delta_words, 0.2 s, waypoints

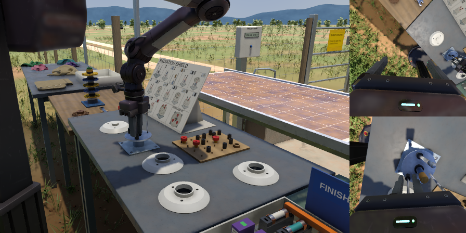R -137 365 929, 0 100 0, 50 0 86, 24. L -527 -4 1223, 0 100 0, 94 0 -34, 110. Base. Camera 440, 0 32 95, 100 0 0

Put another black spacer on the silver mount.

R right 0 open 1 L right 0 B500500500
